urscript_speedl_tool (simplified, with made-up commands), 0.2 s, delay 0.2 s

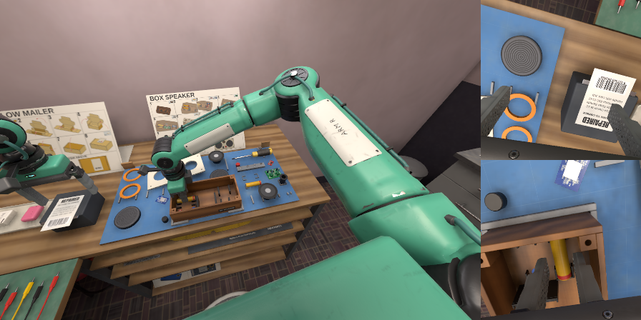R -203 522 352, 1 100 1, -24 -1 97, 27. L -476 396 268, 0 100 -1, -95 0 -31, 110. Base. Camera 577, 0 70 72, 100 0 0

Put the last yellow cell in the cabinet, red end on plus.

right: speedl(in_tool([-0.116, 0.008, -0.063, 0.00, 0.03, 1.35]), a=5)
right: rq_move(192)
left: speedl(in_tool([0.000, 0.000, 0.000, 0.00, 0.00, 0.00]), a=5)
left: rq_move(0)
set_base([0.000, 0.000, 0.00])
